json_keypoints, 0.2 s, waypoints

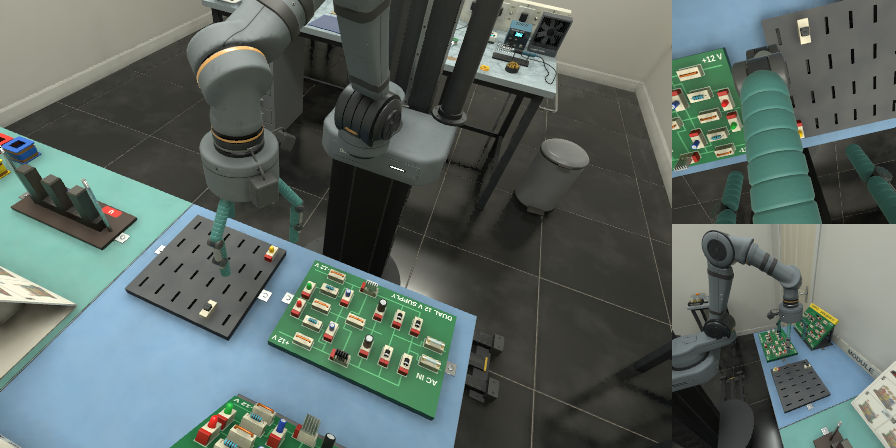R 514 -55 974, 1 0 -100, 50 -86 0, 128. Base. Camera 843 193 1466, -65 -20 -73, -39 92 9
{"arm": {"points": [512.9, -55.2, 1093.7, 476.8, 8.9, 973.5, 551.4, -118.6, 973.9]}, "base": [0.0, 0.0, 0.000]}

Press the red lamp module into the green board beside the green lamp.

{"done": true}
